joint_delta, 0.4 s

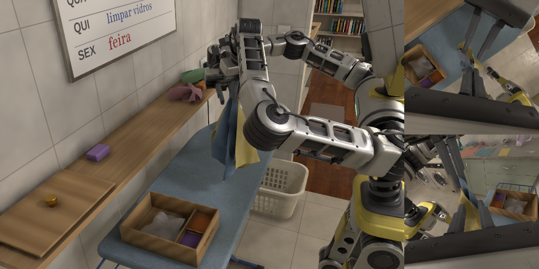R joints 110 18 -117 57 3 84 -93, 484 9 1225, -44 80 -41, 88 48 0, 26. L joints 107 26 -71 90 102 -98 20, 451 45 1261, 19 -25 -95, -77 -64 2, 2. Torso joints 484. Base. Camera 236 941 1653, 30 -81 -50, -94 -33 -2

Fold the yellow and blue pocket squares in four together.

R501503502525499478501500 L500500500500500500500501
